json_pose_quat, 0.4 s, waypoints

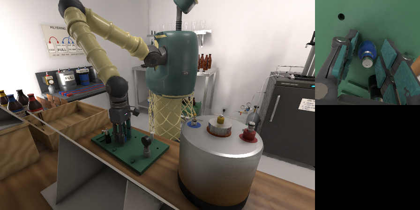R 565 -504 842, 1 0 -100, 74 -67 1, 37. Camera 1137 -520 1219, -88 28 -38, 31 95 -1
{"arm": {"position": [0.565, -0.504, 0.842], "rotation": [0.003, 0.914, 0.406, 0.003], "gripper": 0.037}}

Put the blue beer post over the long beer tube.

{"arm": {"position": [0.564, -0.504, 0.844], "gripper": 0.012}}
